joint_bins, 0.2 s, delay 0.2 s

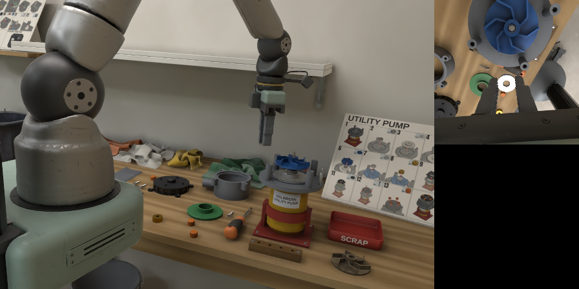R joints 14 25 -5 111 3 44 30, 490 -147 243, 0 0 -100, -78 -63 0, 24. Torso joints 581. Base. Camera -325 -480 448, 84 48 -25, 51 -86 7

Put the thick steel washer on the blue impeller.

138 138 131 115 127 132 125 0 128 128 128 128
